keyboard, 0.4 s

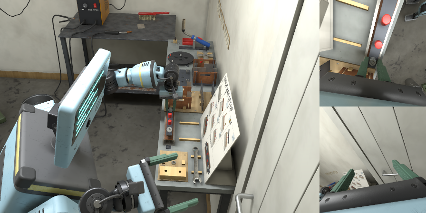R 60 567 449, 92 7 39, 36 29 -89, 110. L 65 919 1169, 1 100 0, -100 1 3, 25. Base. Camera 1827, 1 61 79, 100 -1 0

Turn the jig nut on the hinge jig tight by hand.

L> q46
